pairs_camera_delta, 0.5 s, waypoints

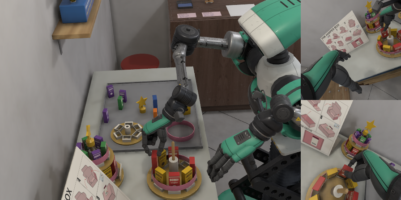R 14 175 1290, 5 92 38, -100 3 7, 5, tips 20 33 125, 19 62 125, 7 44 74, -10 40 66, -21 39 59. L 221 185 1028, 6 82 57, 99 -13 8, 96, tips 15 12 123, 21 -106 124, 4 -106 125, -13 -107 122, -28 -104 102. Base. Camera 1009, -6 -82 -57

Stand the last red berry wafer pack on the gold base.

R: position x=+2 y=+6 z=+6 rotation rx=-1.1 ry=-2.6 rz=-1.2 grip=-5 thumb thumb_x=+0 thumb_y=+5 thumb_z=-1 index index_x=+0 index_y=-5 index_z=-1 middle middle_x=+0 middle_y=+0 middle_z=+0 little little_x=+0 little_y=+0 little_z=+0 | L: position x=+0 y=+0 z=+0 | base forward=+0 left=+0 turn_left=+0.0
